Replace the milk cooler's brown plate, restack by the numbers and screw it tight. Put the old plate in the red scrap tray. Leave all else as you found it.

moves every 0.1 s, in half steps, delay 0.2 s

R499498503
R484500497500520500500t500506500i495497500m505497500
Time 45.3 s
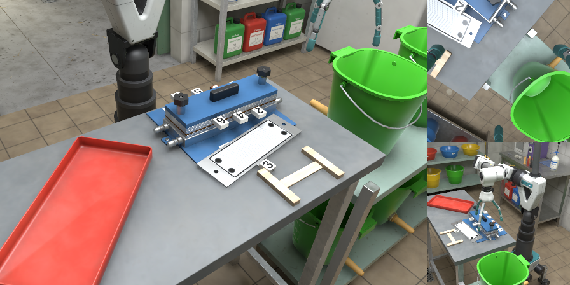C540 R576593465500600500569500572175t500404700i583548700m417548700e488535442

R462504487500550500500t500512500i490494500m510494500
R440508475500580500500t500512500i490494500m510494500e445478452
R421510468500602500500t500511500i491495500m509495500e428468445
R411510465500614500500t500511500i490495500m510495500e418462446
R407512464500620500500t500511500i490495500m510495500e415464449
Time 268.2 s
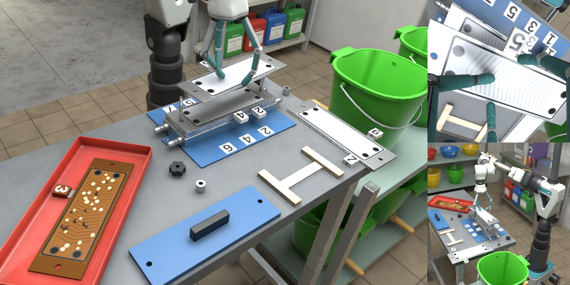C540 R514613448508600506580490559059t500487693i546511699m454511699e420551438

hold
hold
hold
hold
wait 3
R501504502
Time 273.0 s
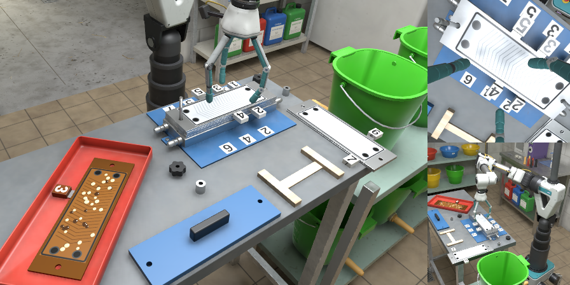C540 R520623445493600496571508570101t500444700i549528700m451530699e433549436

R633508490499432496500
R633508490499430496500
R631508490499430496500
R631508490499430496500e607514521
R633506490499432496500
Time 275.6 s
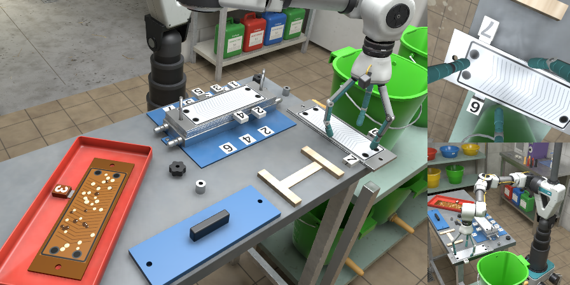C540 R595642436505600492449509586100t500444700i549528700m451528699e500564451

R499502504t500505500i495497500m505497500
R497498505t500511500i491494500m510494500
R498498507t500512500i490494500m511494500
R498500507t500512500i497499500m501500500
R498500507t500512500i499502500
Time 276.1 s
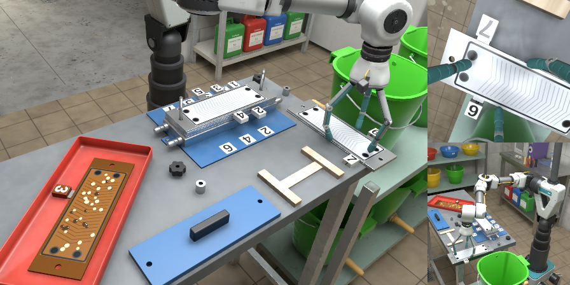C540 R595644436505600492449509586092t500449700i546526700m454526699e500565451

R496500508t500506500i498502500m502501500
Rt500503499i490497500m510496500
R496500508503500501500t500509497i478490497m522489498
Rt500519495i467483494m534482494
R497500505t500519495i464483493m536482493
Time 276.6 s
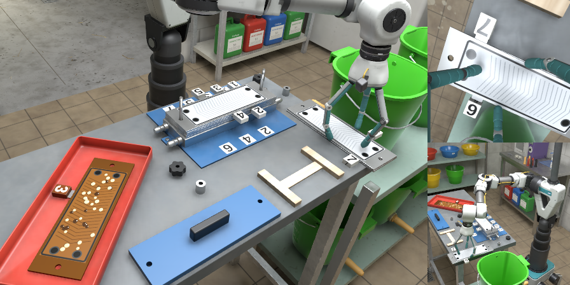C540 R595644437505600492449509586081t500464700i546524700m454525699e499565450

R497500505t500511497m536486493
R495500506501502502500t500502499
hold
R498500507503500501500
R498500507503500501500
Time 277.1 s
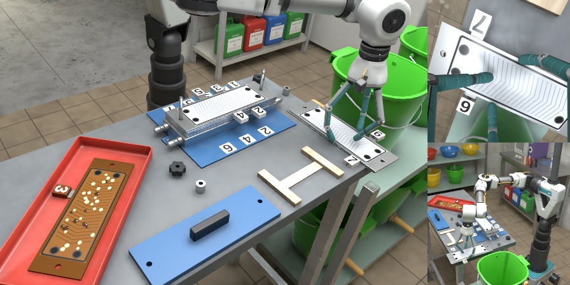C540 R594644438504600494449508586061t500484694i546513699m455513699e499565450

R496500508
R496500508503500501500
R496500508503500501500
R497500505503500503500
R497500505
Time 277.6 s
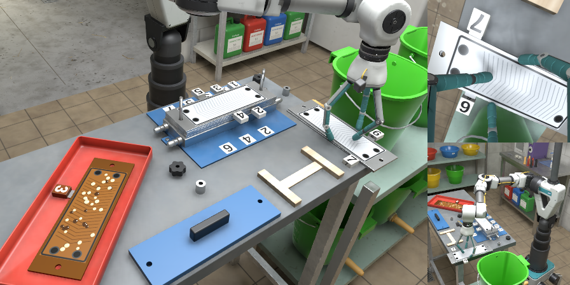C540 R594644439503600495450506586062t500483694i546513699m455512699e499565450

R499500503508500506500
R502500499518500511500
R503496497521500514500
R504490499516500510500
R501486502e526494521
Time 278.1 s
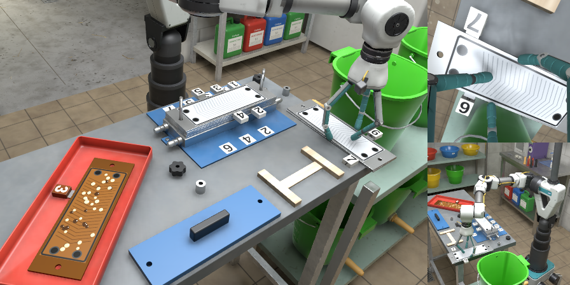C540 R593644439500600501450499586062t500483694i546512699m454512699e502566452

R497484505e511492509
R497488503500500500500
hold
hold
hold
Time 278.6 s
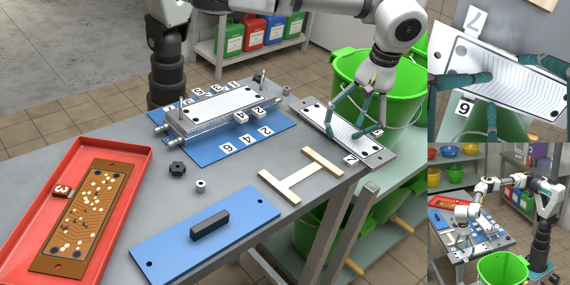C540 R593643439496600508450491586062t500483694i546512699m454512699e506566456

hold
hold
R499494503
R499476504
R499454503
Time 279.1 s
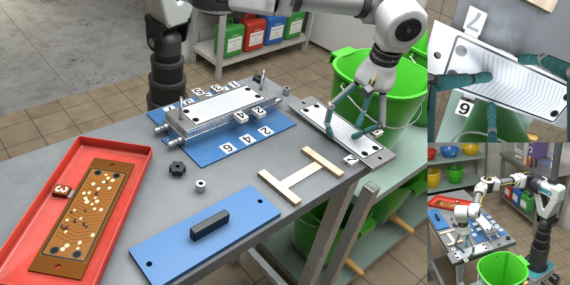C540 R593643439496600508450491586062t500483694i546512699m454512699e506566456

R495434504
R487422504
R477418507
R466418506500504500500e470456484
R447420510498522501500e444450469
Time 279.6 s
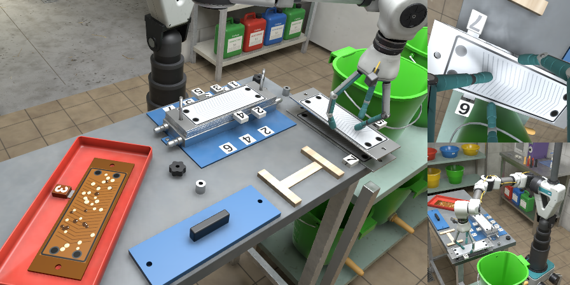C540 R593635439496600508450491586062t500483694i546512699m454512699e505563456

R424424511498542501500e419448454
R397436513496562501500e387450441
R379452515496574501500e370458440
R367466517498576501500e359464444
R363476518499576503500
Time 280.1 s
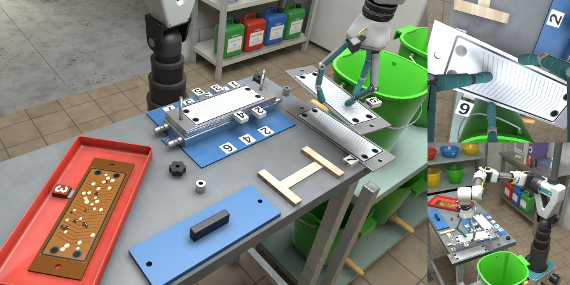C540 R581619440497600507467493594062t500483694i546512699m454512699e491552448

R361480518501574502500
R362482520501574502500
R361482518500574500500
R359484519500574500500e358490488
R361484518501574502500e358494496
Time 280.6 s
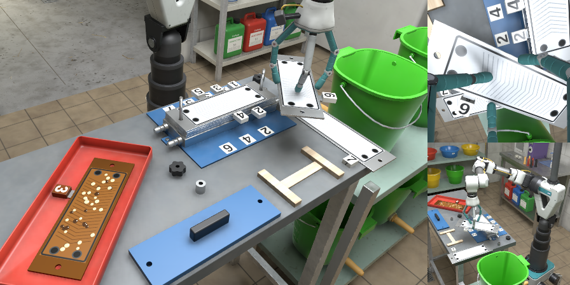C540 R554614443501600505520495598062t500483694i546512699m454512699e461546438

R361482518501574502500
R363484518503574501500
R369488518502570499500
R396506516502556499500
R426524513500538500500
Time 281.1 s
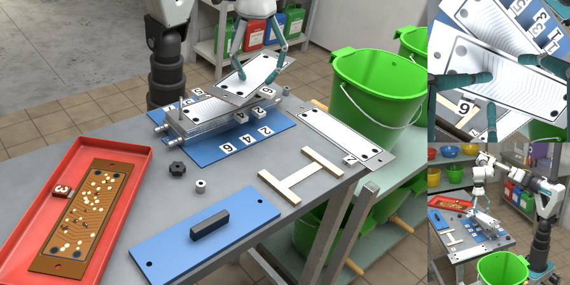C540 R525611446503600504566495575062t500483694i546512699m454512699e431545438

R461526508501522502500
hold
hold
hold
hold
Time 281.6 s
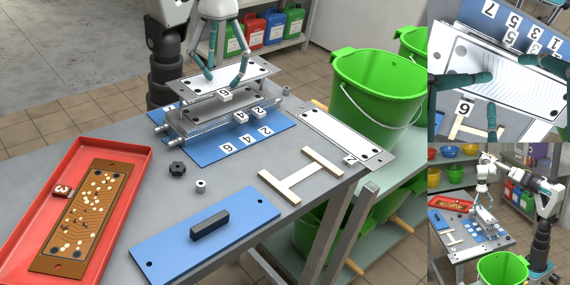C540 R510615448505600503584494554062t500483694i546512699m454512699e416551439

hold
hold
hold
hold
R499506503
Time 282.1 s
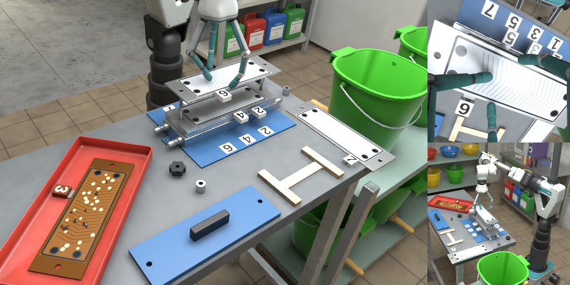C540 R510615448504600503584494553062t500483694i546512699m454512699e416551439

R499514503501500497500
R499518503
R499514503
R501508504
hold
hold
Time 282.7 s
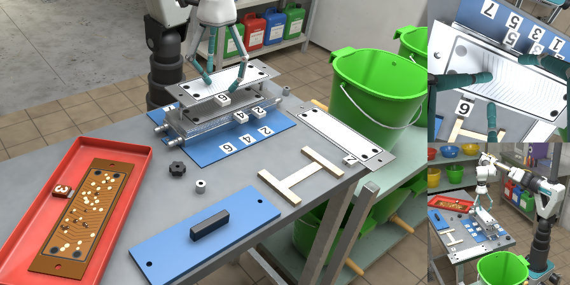C540 R510618448505600504584493553062t500483694i546512699m454512699e415552439

hold
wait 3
R499498503
R501508502
R501522504e494506500
R501538504
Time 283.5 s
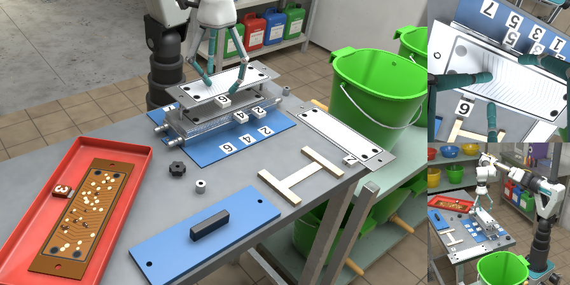C540 R510619448505600504584493553062t500483694i546512699m454512699e415553439

R499550504
R499554503
R499552503
R499542504
R499530504
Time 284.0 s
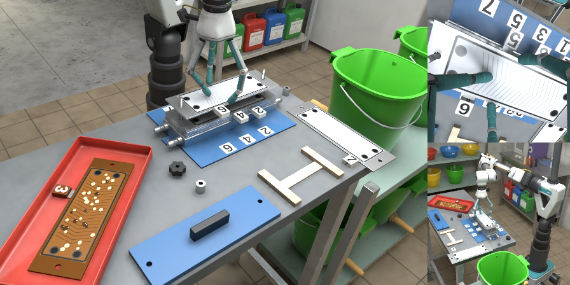C540 R510627448505600504584493553062t500483694i546512699m454512699e415555439

R502516506495500506500
R504504505491500511500i466491493m534491493
R501498504490500516500t500491502i474496496m526496496
R498496501490500516500t500474505i491506500m509506500
R492496496490500516500t500464505i502513501m497513501
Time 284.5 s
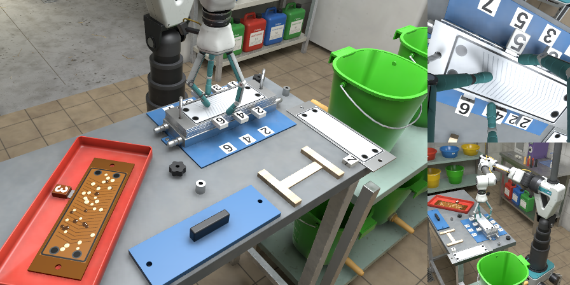C540 R510633448503600502584496553062t500483694i546512699m454512699e417557438

R490496495492500513500t500471503i504514500m495514501e521484500
R490496495i505511500m494512501
R491496497497500505500t500496500i504510500m496511500
Ri501507500m500504500
Ri499501500
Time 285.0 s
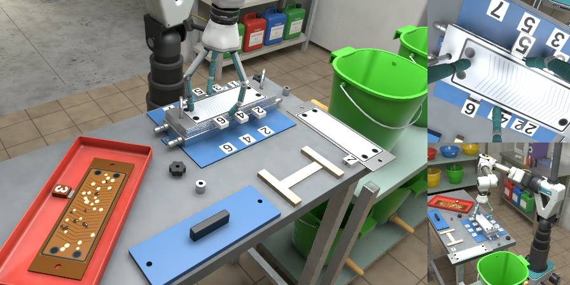C540 R508633447493600496584508553099t500444700i549526699m450526700e423553437

Ri498497500m502499500
Rm501498500
Ri499498500
hold
R501480502m501499500
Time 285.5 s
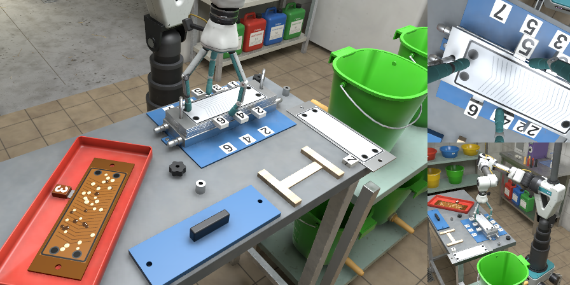C540 R507632446492600496584509553101t500444699i549529700m451529700e423553437

R501452502
R523436501500490500500
R558442499500470500500
R596462493502452499500
R621486491502438499500e603482493
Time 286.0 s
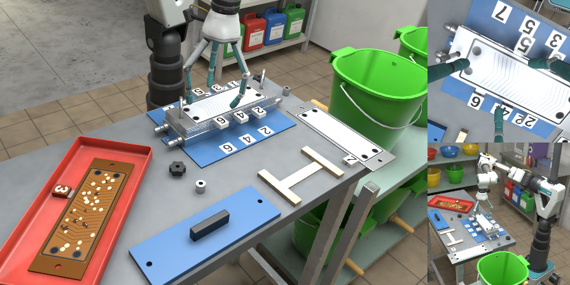C540 R509626446493600496583509556100t500444699i549528699m451528700e423551437

R631500490503434497500e610492495
R633508490501432497500e611498499
R633510490501432496500e607506502
R633510490499432496500e613512507
R633510490499432496500e610514512
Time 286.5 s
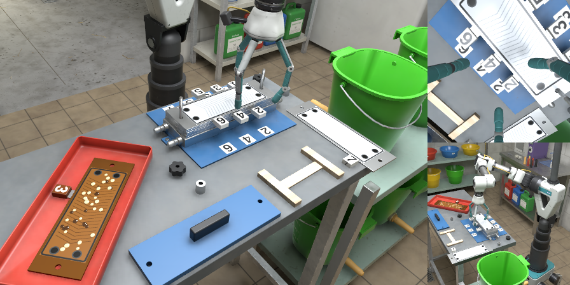C540 R534624443495600495552507585100t500444699i549528699m451528700e444547436

R633510490499432496500e610518516
R633510490499432496500e612520522
R633510490497432497500
R633512490497432499500
R633510490497432497500
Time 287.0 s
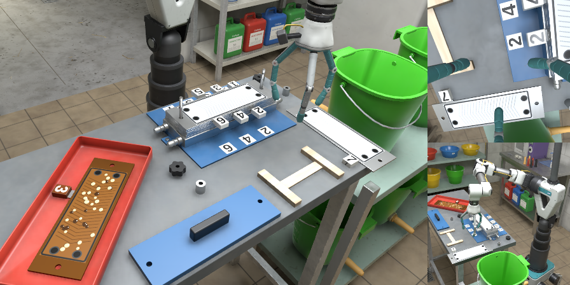C540 R562626440499600494506506600100t500444699i549528699m451528700e468549439

R631514490495432497500e614534548
R625522490495432497500e610532556
R603534493495444497500
R566548496
R531546499497484499500
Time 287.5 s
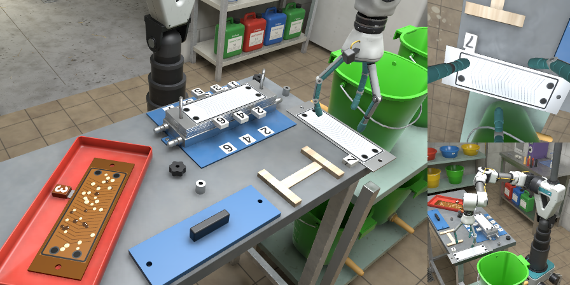C540 R589630437503600493459507591100t500444699i549528699m451528700e492555448

R508530500
hold
hold
hold
R501514502
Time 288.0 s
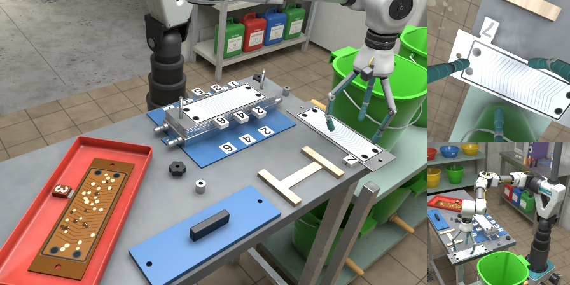C540 R595637436504600492450509586100t500444699i549528699m451528700e500560452

R502528499500502500500
R501534497
R500530500
R498524501
R499520503
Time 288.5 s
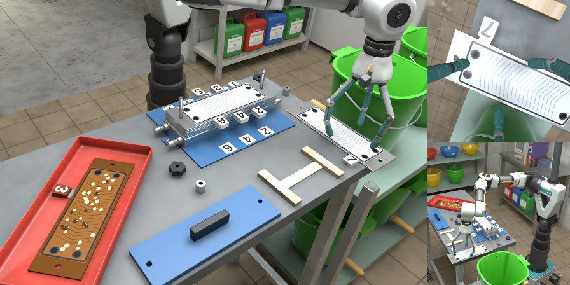C540 R595641436504600493450508586100t500444699i549528699m451528700e500562451

hold
Rt500503500i498498500m502499500
R499500504t500508500i493496500m507496500
R498500507t500512500i490494500m510494500
R496500508t500512500i489494500m510494500
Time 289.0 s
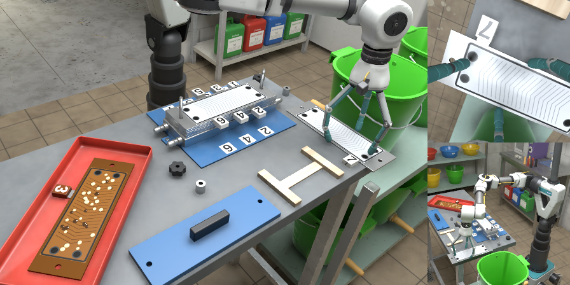C540 R595645435504600493450509586098t500445699i548527699m452528700e500565451

Rt500512500i500501500m500501500
R497500505t500512500
R498500507t500501500i495500500m505499500
R496500508t500505498i484493498m516493498
R497500509t500516495i469484495m530484495
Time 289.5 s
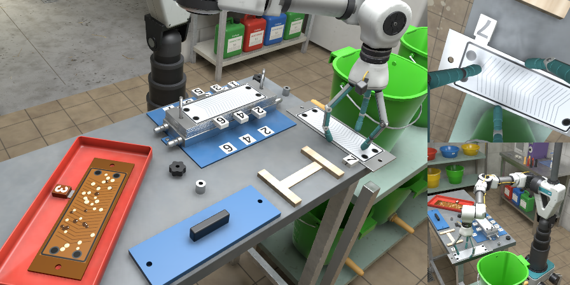C540 R595645436504600493450509586080t500465700i546525700m454525700e500565451

R496500508501500502500t500525494i461480492m538481492
R497500505t500518495
R497500505503500501500t500507498m539488492
R496500508
Rt500499501
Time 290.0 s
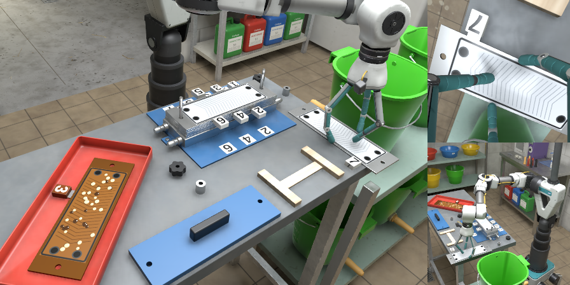C540 R594645437504600493450508586059t500487693i546513699m454513699e500565451

R496500508503500501500
hold
R497500505503500501500
R498500507503500501500
R498500507503500501500
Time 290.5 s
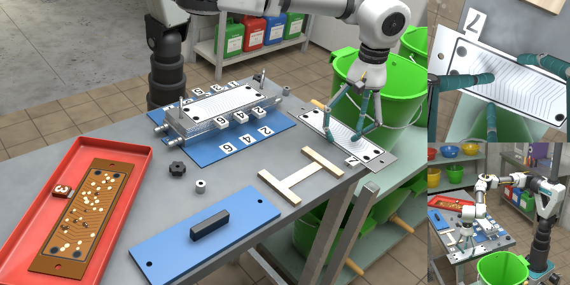C540 R593645438503600495450506587059t500486694i546511699m454512699e499565451

R498500507503500501500
R497500505505500503500
R501500502513500508500
R503498497521500514500
R504492499521500512500
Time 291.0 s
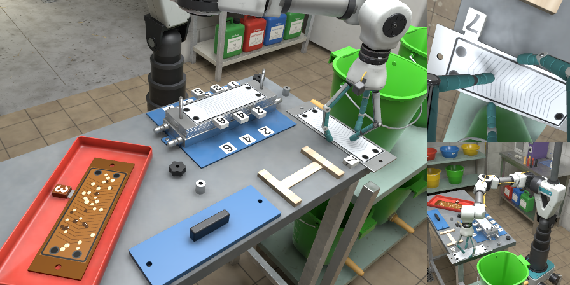C540 R593645439501600498450503587059t500486694i546511699m454512699e500565451

R503486501
hold
R497488503
hold
hold
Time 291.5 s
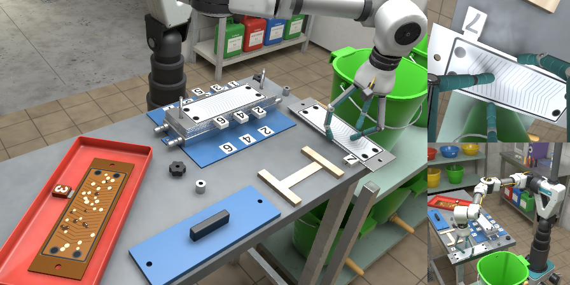C540 R593644439495600508451491586059t500486694i546511699m454512699e506568456

hold
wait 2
R499476504e502486508
R497452505
R493428504
R489418504
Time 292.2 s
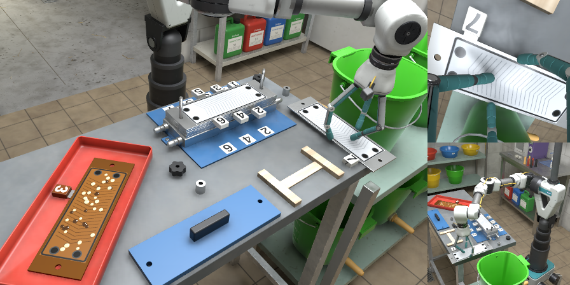C540 R593644438495600508451491586059t500486694i546511699m454512699e506567456

R478416505
R468416506500502500500e472458486
R450418509498516501500e449452472
R432420511498534501500e427448460
R408430514496556501500e400448448
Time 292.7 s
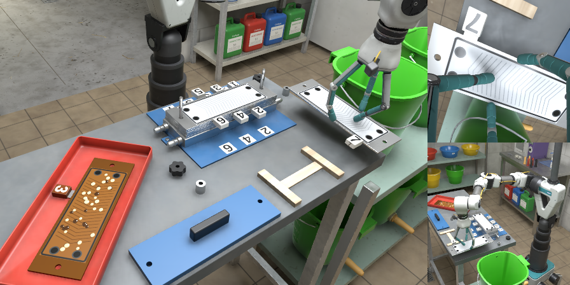C540 R590629439496600508451491587059t500486694i546511699m454512699e503559454

R385442515496574501500e377452442
R369458518496580501500e363456444
R361472518497580503500
R358480521499578503500
R358484521499578503500
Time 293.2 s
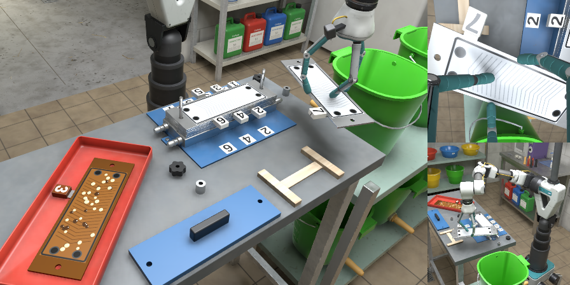C540 R572616441498600506486494599059t500486694i546511699m454512699e481548444

R357486520499578503500e357486478
R359486519500576500500e357490486
R360486521500576500500
R360486521500576500500
R359486519501576502500
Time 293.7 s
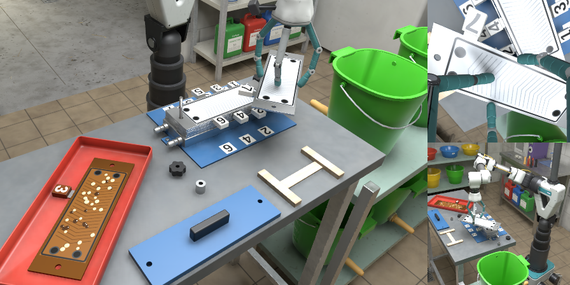C540 R543613444501600504541496591059t500486694i546511699m454512699e450543438

R365490517501574502500
R392508515501560502500e388528512
R424526513500542500500e421528510
R459526511
R483516507503510501500
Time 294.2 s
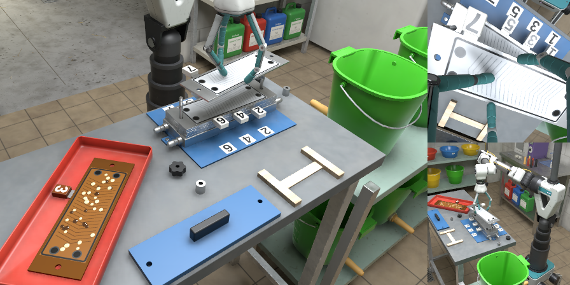C540 R515611447504600502581496559059t500486694i546511699m454512699e422546439

hold
R501498504
R501496502500500500500
hold
hold
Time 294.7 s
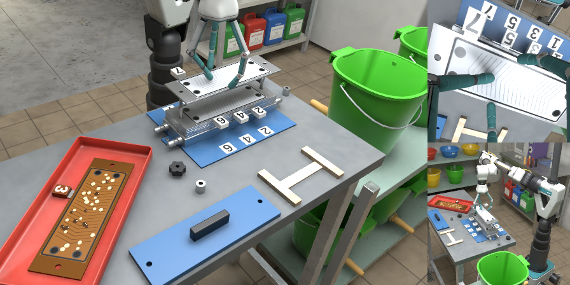C540 R510615448503600503586495551059t500486694i546511699m454512699e417548440

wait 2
R501504504
R501510504
R501516504
R499514503
hold
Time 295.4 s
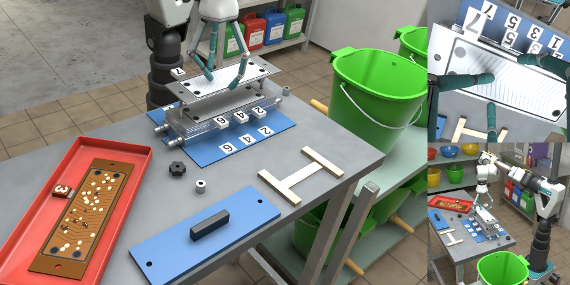C540 R510616448504600503586495551059t500486694i546511699m454512699e417549440

hold
hold
R501498504
hold
hold
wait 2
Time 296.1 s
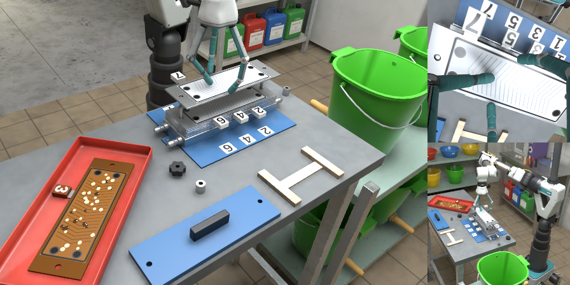C540 R510618448504600503586495551059t500486694i546511699m454512699e416550440

hold
R499508503
R499520503
R499536503
R501546502
R501550504
R499548504
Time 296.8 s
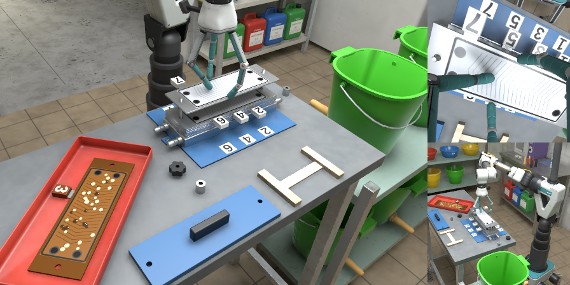C540 R510622448503600503586495551059t500486694i546511699m454512699e416551439

R499540504
R499528504498500501500e496506499
R501514504497500503500e506500498
R503504503494500508500i464490493m536490493e522490497
R501498502493500511500t500490503i473495496m528495496
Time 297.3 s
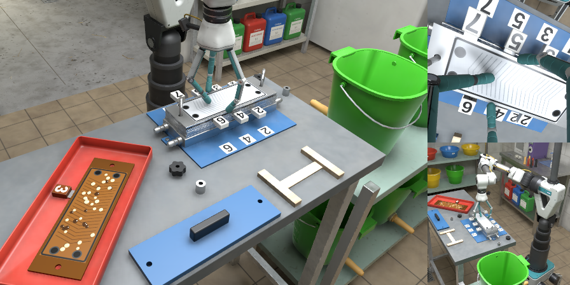C540 R510631448503600503586496551059t500486694i546511699m454512699e416555438

R496496499492500513500t500472505i490505499m510505499
R491494497492500513500t500461505i503513500m497513500
R488494495492500513500t500469502i505514500m495514500
R491494497495500510500i506512500m495511500
R491496497t500496500i502508500m498508500
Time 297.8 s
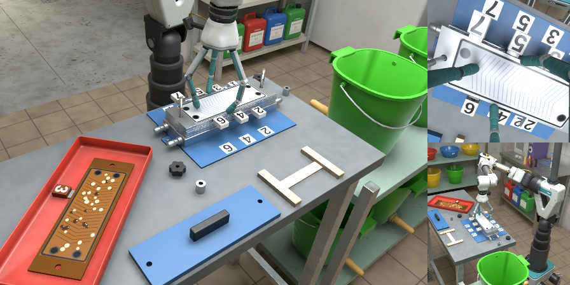C540 R509632447495600498586505551085t500453699i546519699m454520699e421552438

Ri499503500m501503500
hold
hold
Rm500499500
hold
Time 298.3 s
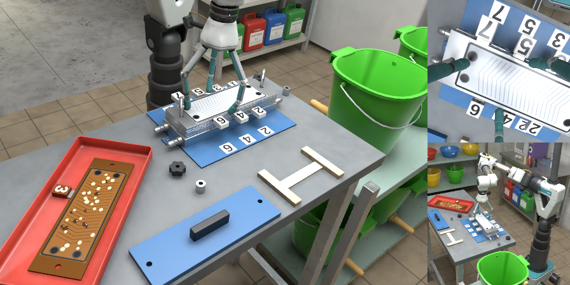C540 R507631446492600496586509551100t500444699i549529699m451529699e422551438

hold
R501462502t500494500i504502500m496502500
R500428500t500489500i509505500m491505500
R501390489t500484500i513508500m487508500e492462513
R500378473500496500500t500484500i515508500m485508500e492458515
R500388441502474499500t500489500m490506500
R500412414504450501500i505503500
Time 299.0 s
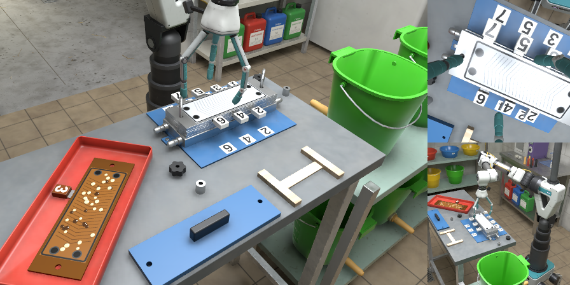C540 R507620445492600496586509551126t500430700i560535699m440535699e422548438

R498452387506424500500
R498486373508410500500
R498518366508406500500e501534489
R497536365506410498500e507530489
R498546366503414497500
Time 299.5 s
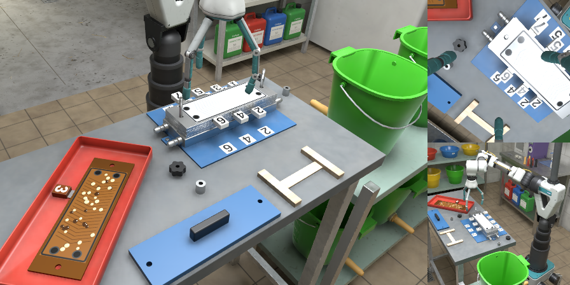C540 R507607425494600498557505582142t500422700i567539699m433539699e421547439

R499548368501416497500
R497550369501418497500
R499550368501418497500
R499550368501418496500
R499550370501416496500e560526485
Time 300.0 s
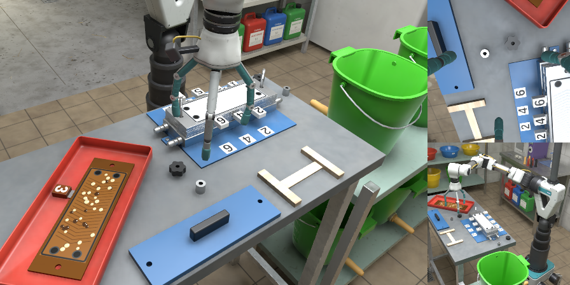C540 R507617397497600500501500600142t500422700i567539699m433539699e425553437

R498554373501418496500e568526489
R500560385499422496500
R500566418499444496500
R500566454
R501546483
